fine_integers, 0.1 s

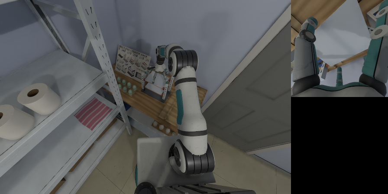R 737 22 227, 0 0 -100, 80 -59 0, 158, tips 0 -90 146, 112 -37 130, 53 73 147, -53 73 147, -106 -34 136. Base. Camera 16 183 952, 57 -4 -82, -6 -100 0
73664,2177,22650,-28032,-14158,22,15810,0,-9030,14649,11190,-3658,12989,5327,7290,14653,-5295,7290,14679,-10561,-3444,13554,0,0,0

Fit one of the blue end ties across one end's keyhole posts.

73566,2194,25753,-28029,-14156,44,15810,0,-9031,14622,11247,-3689,12938,5273,7218,14676,-5233,7254,14696,-11044,-3573,13091,1,-6,0
